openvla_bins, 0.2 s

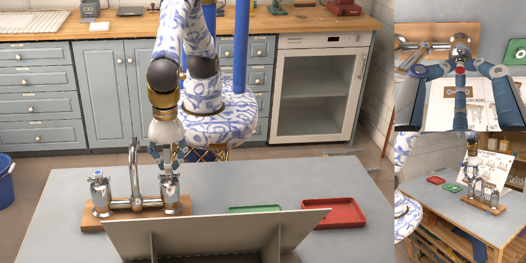R -73 91 1060, 1 86 50, 89 22 -40, 14, tips 0 -15 145, 13 8 145, -12 8 145. Base. Camera 1616, -1 -86 -51

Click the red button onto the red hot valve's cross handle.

128 128 128 128 128 128 0 128 127 128 129 128 129 127 128 129 128 128 128
